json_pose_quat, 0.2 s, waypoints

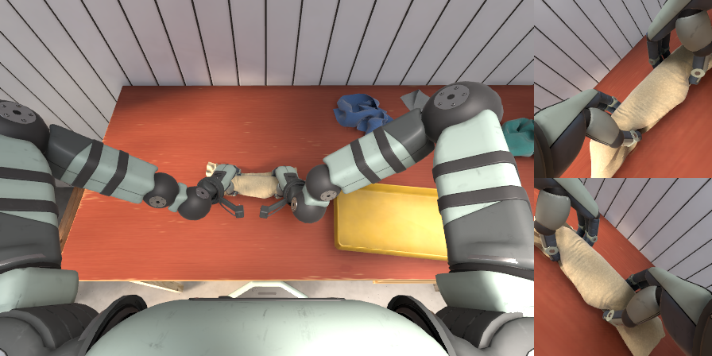R 434 -25 872, 15 22 -96, 98 10 18, 33, tips 13 12 105, 18 58 106, 3 57 106, -10 54 103. L 439 86 873, 16 -22 -96, -97 16 -19, 29, tips 12 -15 105, 17 -57 106, 3 -57 106, -11 -55 102. Base. Head 0 62. Camera 118 1 1515, 47 0 -88, 0 -100 0
{"right": {"position": [0.434, -0.025, 0.872], "rotation": [0.014, -0.659, -0.740, -0.133], "gripper": 0.033, "thumb": [0.013, 0.012, 0.105], "index": [0.018, 0.058, 0.106], "middle": [0.003, 0.057, 0.106], "ring": [-0.010, 0.054, 0.103]}, "left": {"position": [0.439, 0.086, 0.873], "rotation": [0.009, 0.635, -0.761, 0.134], "gripper": 0.029, "thumb": [0.012, -0.015, 0.105], "index": [0.017, -0.057, 0.106], "middle": [0.003, -0.057, 0.106], "ring": [-0.011, -0.055, 0.102]}, "base": [0.000, 0.000, 0.000], "head": [0.001, 1.082]}

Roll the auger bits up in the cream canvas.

{"right": {"position": [0.434, -0.025, 0.871], "rotation": [0.017, -0.659, -0.740, -0.130], "gripper": 0.016, "thumb": [0.014, 0.026, 0.102], "index": [0.017, 0.049, 0.103], "middle": [0.003, 0.052, 0.104], "ring": [-0.010, 0.050, 0.102]}, "left": {"position": [0.437, 0.086, 0.870], "rotation": [0.016, 0.635, -0.761, 0.128], "gripper": 0.010, "thumb": [0.013, -0.027, 0.102], "index": [0.017, -0.051, 0.104], "middle": [0.003, -0.052, 0.104], "ring": [-0.010, -0.049, 0.102]}, "head": [0.004, 1.080]}
